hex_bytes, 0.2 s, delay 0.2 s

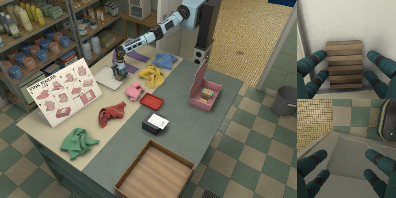R 694 1161 2431, 0 100 0, -51 0 -86, 57, tips 18 -37 131, 19 36 131, -19 37 131, -19 -37 131. L -218 1210 1393, -8 99 -9, -78 0 63, 62, tips 19 39 131, 19 -39 131, -19 -39 131, -19 39 131. Base. Camera 1233, 1 73 69, 100 -1 0

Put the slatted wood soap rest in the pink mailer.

8008008008008008007C58008008008008008008008008008008008007FB803804800800800704800800800800800800800800800800800800800800800
